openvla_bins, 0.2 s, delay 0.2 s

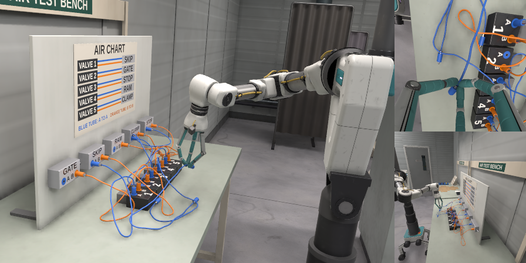R -36 115 1358, -20 88 42, -74 -42 53, 1, tips 0 -11 200, 2 2 200, -7 4 199. Base. Camera 607, 7 -96 -26

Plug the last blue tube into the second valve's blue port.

114 118 124 113 138 151 0 128 128 128 128 128 128 128 128 128 128 128 128
